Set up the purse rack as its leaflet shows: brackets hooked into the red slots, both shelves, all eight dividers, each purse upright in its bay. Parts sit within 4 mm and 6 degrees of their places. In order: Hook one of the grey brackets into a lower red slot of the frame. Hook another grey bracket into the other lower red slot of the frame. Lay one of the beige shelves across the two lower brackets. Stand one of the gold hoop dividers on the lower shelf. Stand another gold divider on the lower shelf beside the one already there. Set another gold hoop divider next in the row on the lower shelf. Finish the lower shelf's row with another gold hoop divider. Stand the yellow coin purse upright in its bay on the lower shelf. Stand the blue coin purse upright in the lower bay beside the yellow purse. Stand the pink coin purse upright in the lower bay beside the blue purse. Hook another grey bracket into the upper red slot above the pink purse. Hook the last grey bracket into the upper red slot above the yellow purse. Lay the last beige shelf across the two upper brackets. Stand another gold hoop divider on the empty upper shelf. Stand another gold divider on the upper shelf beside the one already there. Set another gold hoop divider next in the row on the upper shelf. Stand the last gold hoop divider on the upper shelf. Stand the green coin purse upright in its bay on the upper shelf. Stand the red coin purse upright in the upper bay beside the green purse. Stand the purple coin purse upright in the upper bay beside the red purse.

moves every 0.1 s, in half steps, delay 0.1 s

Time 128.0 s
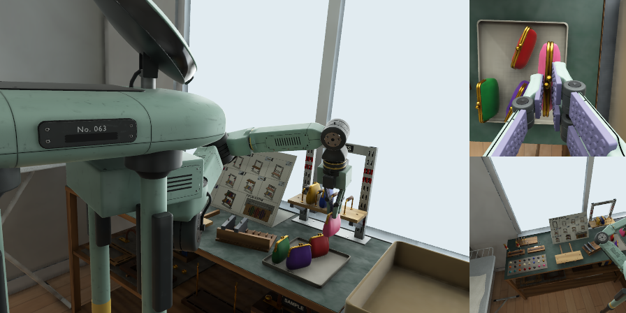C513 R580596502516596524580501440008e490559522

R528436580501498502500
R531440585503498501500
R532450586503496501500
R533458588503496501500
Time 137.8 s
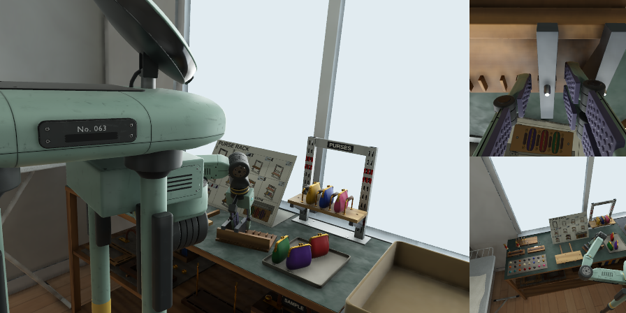C513 R515632547511594532406499535034e420581510

hold
R500500500
R500500500500500500466
hold
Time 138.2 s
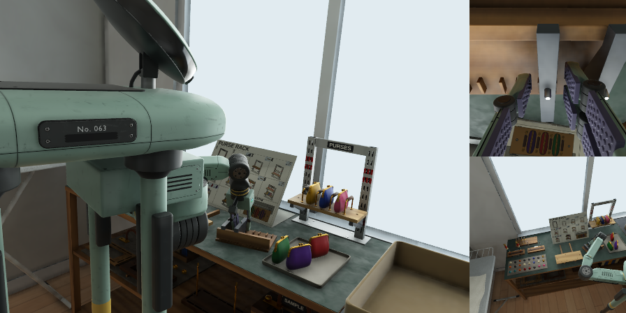C513 R515632547511594532406499535034e420581510

hold
hold
hold
hold
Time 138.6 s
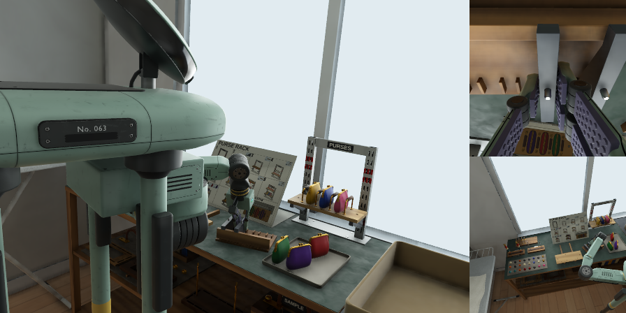C513 R515632547511594532406499535014e420581510

hold
hold
hold
hold
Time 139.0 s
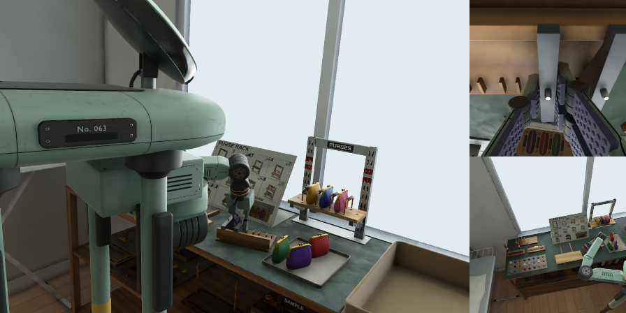C513 R515632547511594532406499535014e420581510

R500496500
R500490500
R500482500
R499474498
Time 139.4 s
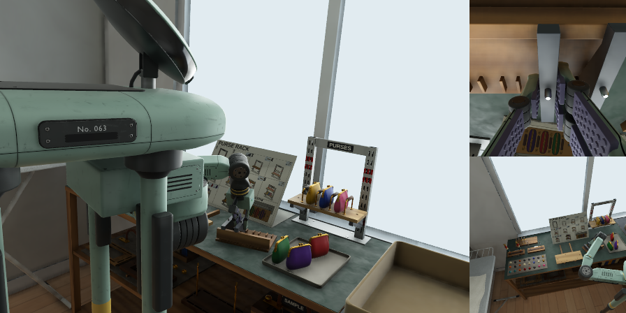C513 R515632547511594532406499535013e420581510

R502462499
R506450498
R517438496500502500500e517472508
R529428493e526470514
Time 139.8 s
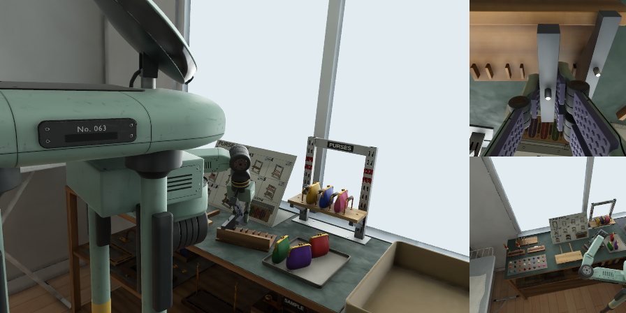C513 R516624547511594532406499535013e421577510

R546422490500504500500
R561420487500508500500
R571424485500510500500
R578428485500510500500
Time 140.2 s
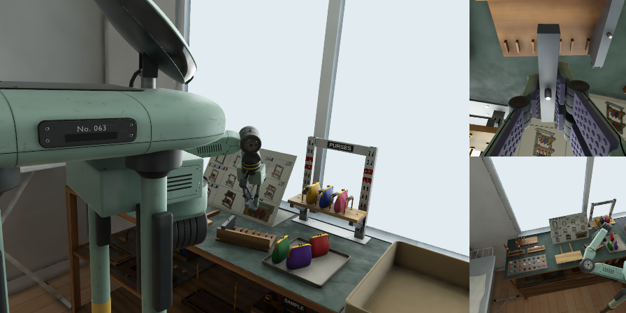C513 R525607545513594532408500538013e430568515

R586432485500510500500
R587438484502510499500
R590442485501510497500
R593448485501510497500
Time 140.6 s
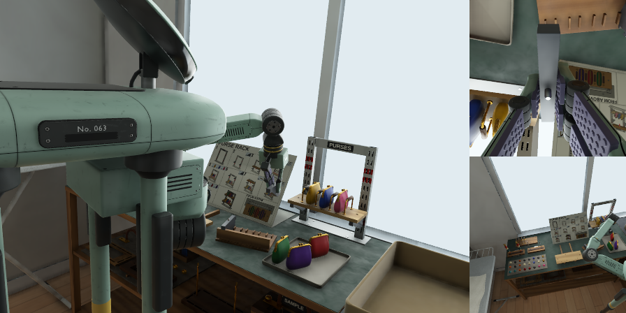C513 R543592542515594531411499545013e447558519

R597454487500510500500
R599460488500510500500
R601464490502510499500
R602468491502510499500
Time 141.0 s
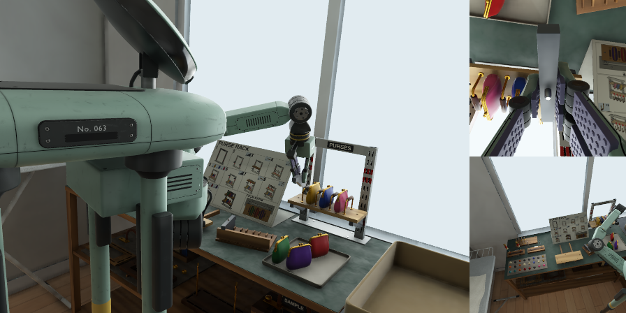C513 R564582539517594528414500552013e468552521

R603476493502510499500
R605482494501510497500
R606490498502508496500
R606498503502508499500
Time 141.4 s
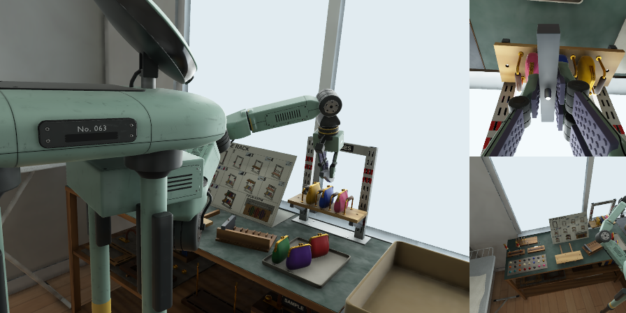C513 R584577537518594527418499557013e490548518

R597506506502506499500
R581512507502504499500
R556512509
R533510507503502498500
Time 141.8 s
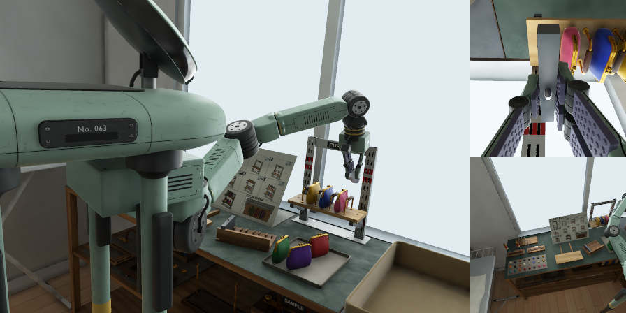C513 R607577538520594526421500561013e510550511

R513504506
hold
hold
hold
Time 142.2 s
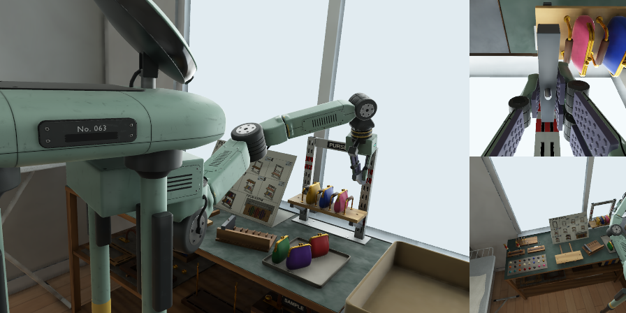C513 R611578539521594527422500562013e514550509

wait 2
R506502506498500501500
R510502512497500502500
R514502515497500502500
R513500513498500501500
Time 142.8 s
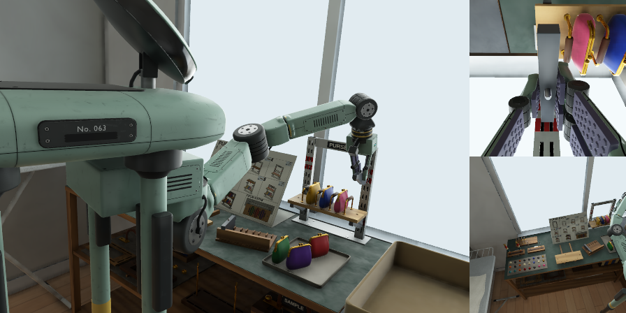C513 R612578540520594526422500562013e517551508

R510500512498500501500
R508500512
R509500511
R509500511
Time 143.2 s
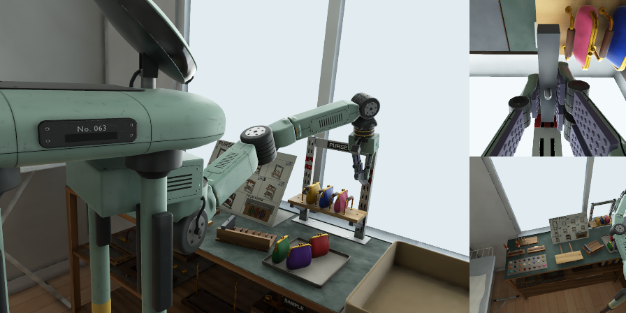C513 R615578543519595524422500562013e521552505

R509500511
R508498512
R504498507
hold
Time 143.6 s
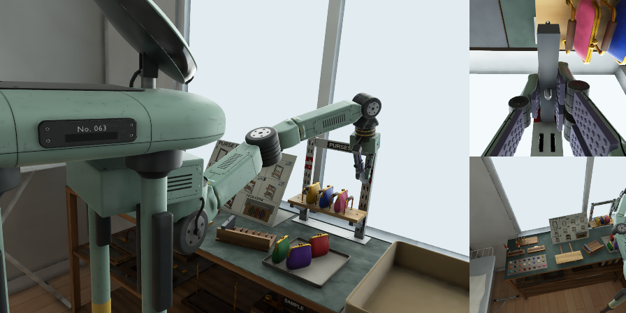C513 R617578546519595524422500562013e525552502

R501500502502500499500
hold
hold
R501504502
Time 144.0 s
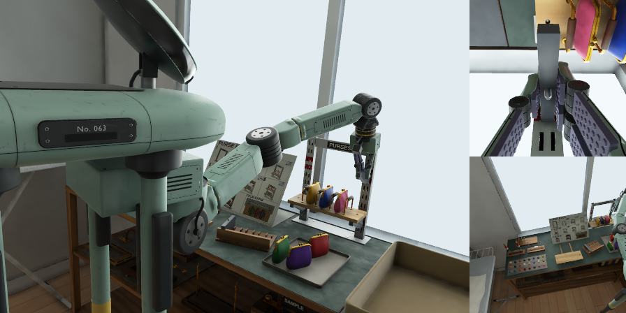C513 R617578546520595525422500562013e525552502

R501508502
R501514502502500499500
R500516500
R500510500501500497500
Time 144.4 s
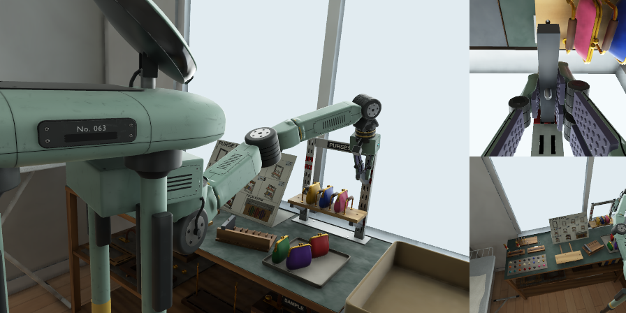C513 R617579546520595526422500562013e524552504

hold
hold
hold
R500502500498500501516
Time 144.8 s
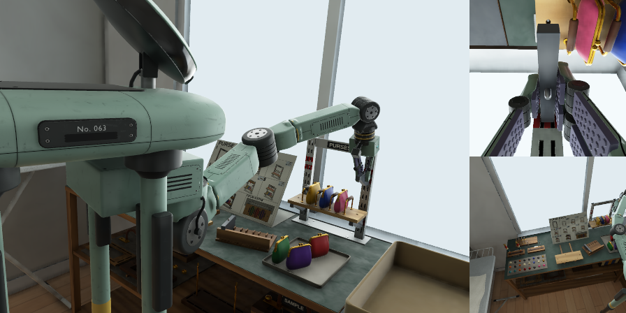C513 R617580546521594526422501562013e522553505

hold
hold
hold
hold
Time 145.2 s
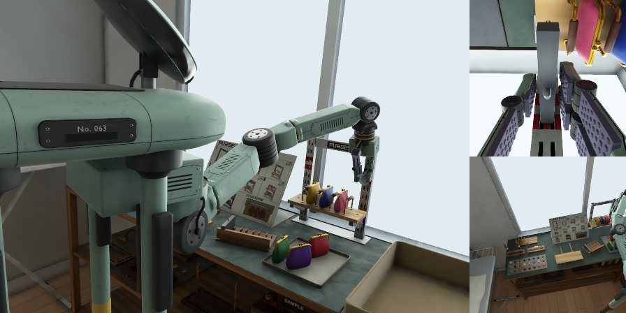C513 R617581546521594525422501562028e523553505

hold
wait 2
R499496498
R498488497
R495474492
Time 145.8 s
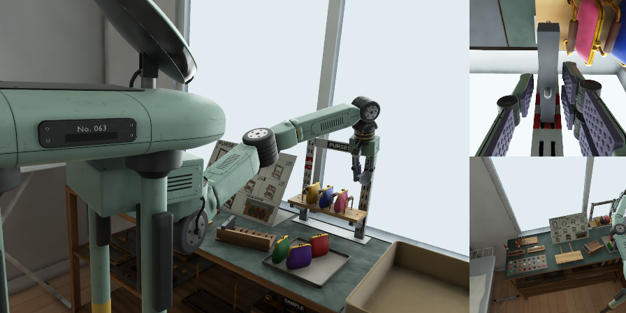C513 R617580546521594525422501562030e523553505

R490460488
R477446484
R463438483501500502504
R445446485500498500500
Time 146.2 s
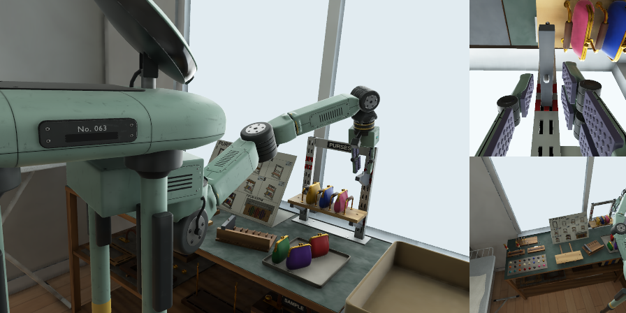C513 R613571543521594526422500562030e521549504

R426460488500496500500
R408486498500494500500
R397506502498494501500
R395524504498492501500e393512545
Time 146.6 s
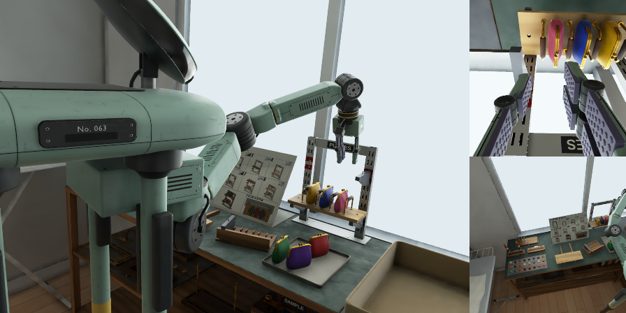C513 R599564540521594527420500560034e505543510

R393536505498490501500
R396542505498490501500
R396544505498490501500
R398548504498490501500
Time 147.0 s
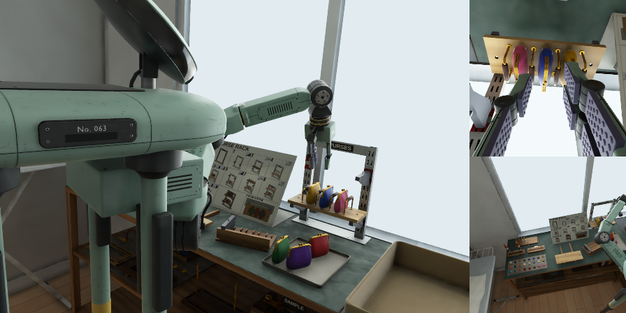C513 R574571541519594529416500554034e482546518

R398552504498490501500
R403552505498490501500
R402554506498490501500
R401556505498490501500
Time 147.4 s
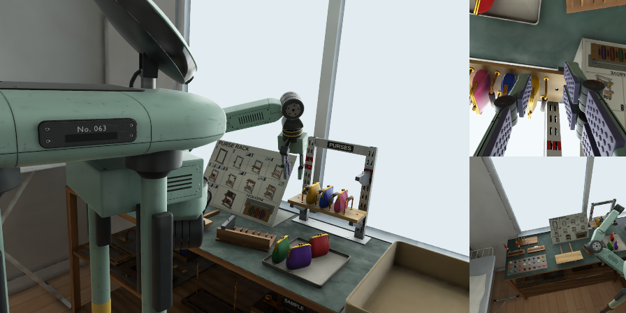C513 R553582542517594530412500548034e460552520

R404556503498490501500
R405558504498492501500
R408558505498492501500
R410558504498490501500
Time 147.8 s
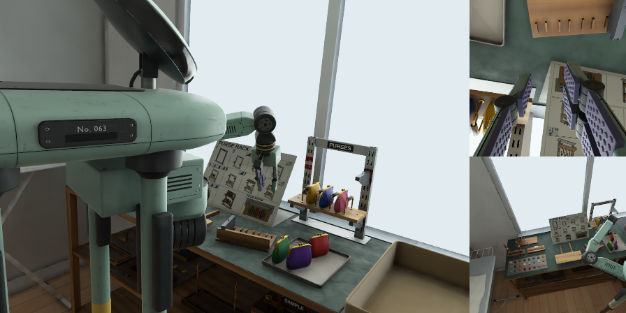C513 R532594542515594531409500542034e439560517

R410560501499490503500
R408564502501492502500
R415564501500496500500
R425562501498496501500
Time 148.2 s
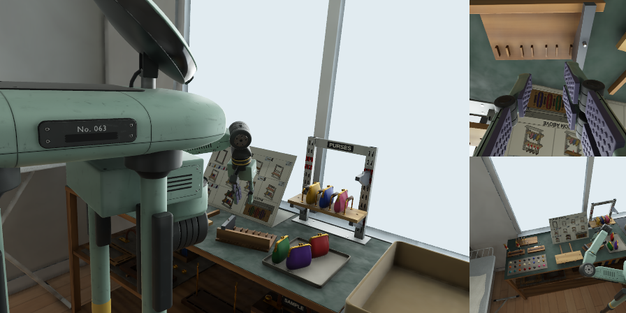C513 R513607542513594532407500536034e421569509

R441552500
R458540498
R476524499500500500500
R488510500
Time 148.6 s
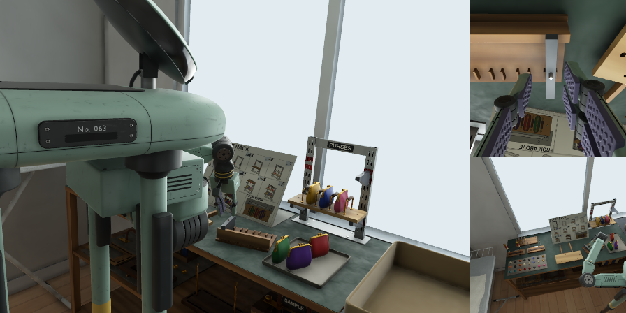C513 R501618542512594532406500535034e409578500

hold
R500500500
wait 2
R502504506
R505512511
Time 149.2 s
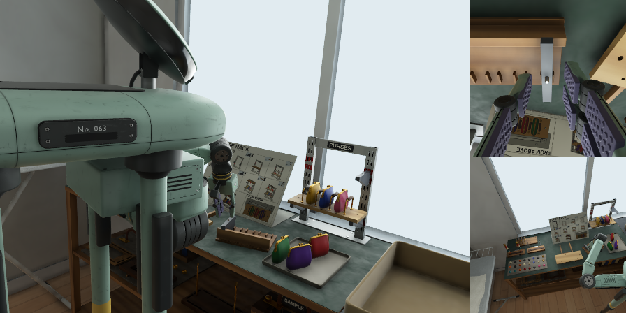C513 R500618542512594532406500535034e407579499

R510524522
R512532530
R513536532e515524516
R512538526
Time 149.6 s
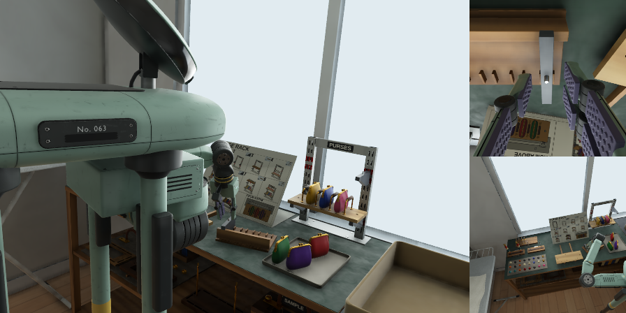C513 R502623547512594532406500535034e409581501

R508536516
R504530509
R502522506
R501514502
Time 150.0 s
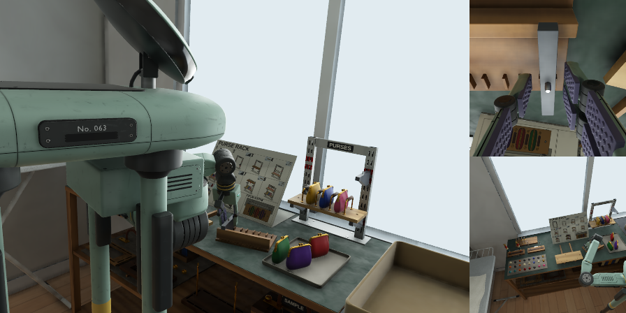C513 R504631551512594532406500535034e411585504

R500506500
hold
R500498500500500500466
hold
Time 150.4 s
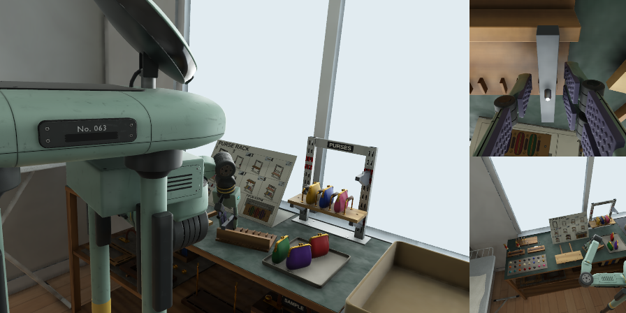C513 R504632551512594532406500535034e411586504

R500500500
hold
hold
hold
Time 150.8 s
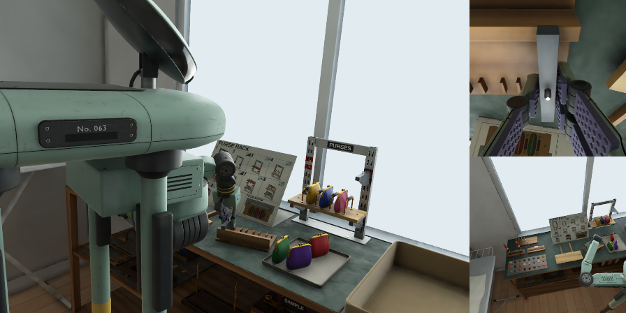C513 R504632551512594532406500535016e411586504

hold
hold
hold
hold
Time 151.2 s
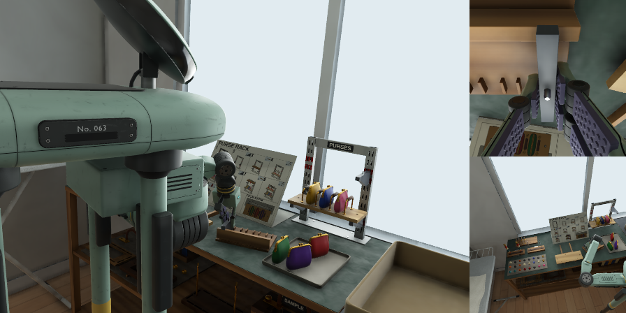C513 R504632551512594532406500535014e411586504

R500496500
R500492500
R500482500
R500472500
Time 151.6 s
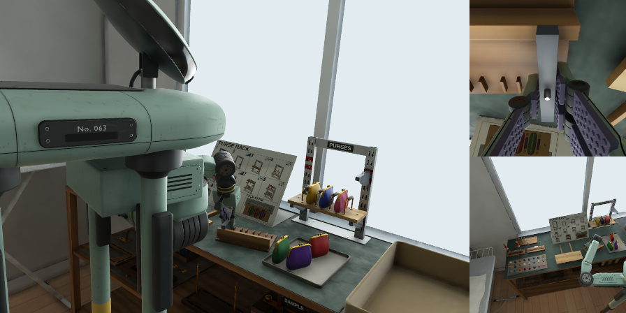C513 R504631551512594532406500535013e411585504

R503460501
R507448503
R520438506
R536432512500502500500
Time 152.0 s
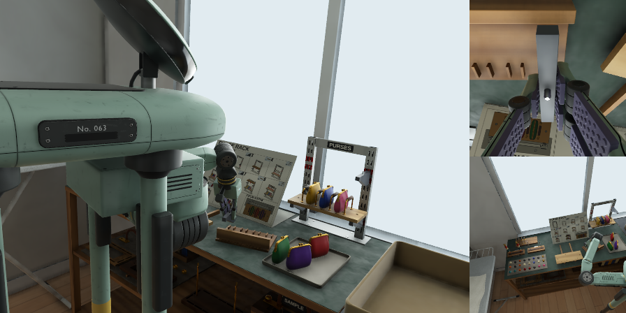C513 R504625551512594532406500535013e412581504

R558428520500506500500
R573432524500510500500
R585434528500514500500e579468544
R591438530502518499500
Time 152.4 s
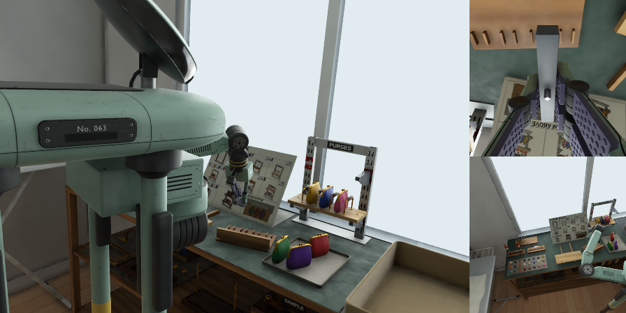C513 R516608555513594531408500539013e423572511

R591444530502520499500
R592444531502520499500
R590446532502518499500
R591446534502518499500
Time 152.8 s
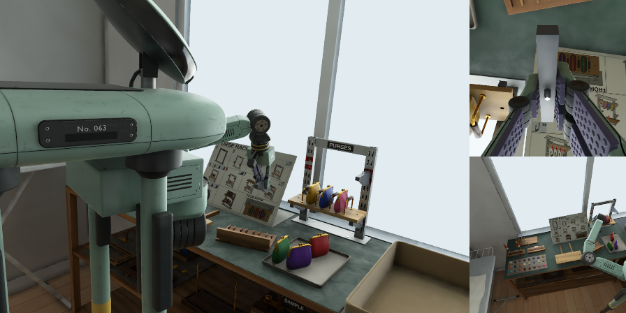C513 R535596562517594528414500552013e442565520

R592446536502516499500
R589450535502512499500
R582454535
R570462531504502500500
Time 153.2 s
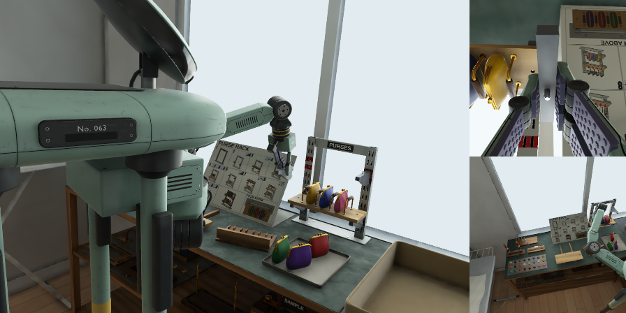C513 R555584569520594526421501561013e464559523

R549474523
R530484516
R511494510502500499500
hold
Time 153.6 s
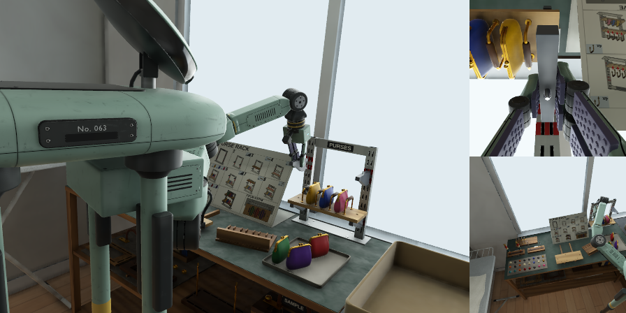C513 R566578574521594527422500562013e478555522

R498500501
hold
R501500502
R504500507498500501500
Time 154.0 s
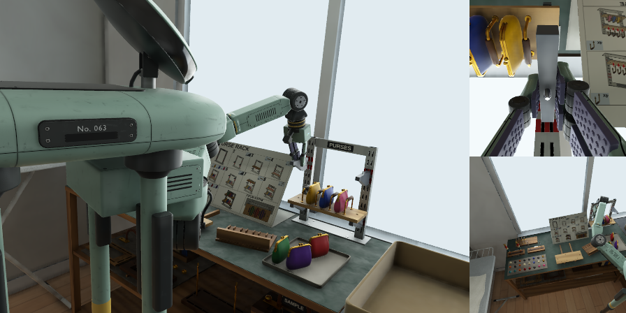C513 R566578575521594527422500562013e478555522

R509500511
R510500512497500502500
R510498512
R509498511
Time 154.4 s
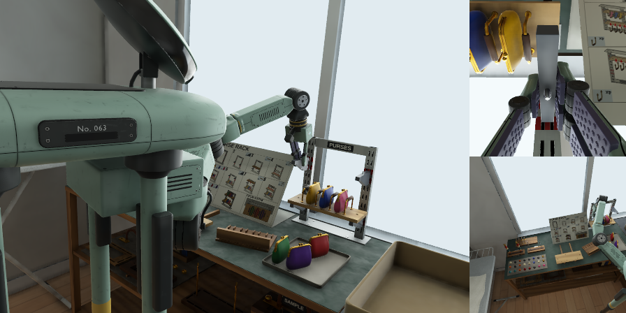C513 R568578577520595525422500562013e482555521

R509500511
R508500512
R508500512
R509500511
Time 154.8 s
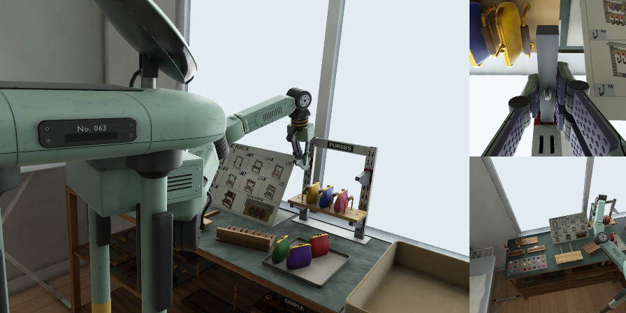C513 R570578580520595525422500562013e486554521

R509500511
hold
hold
hold
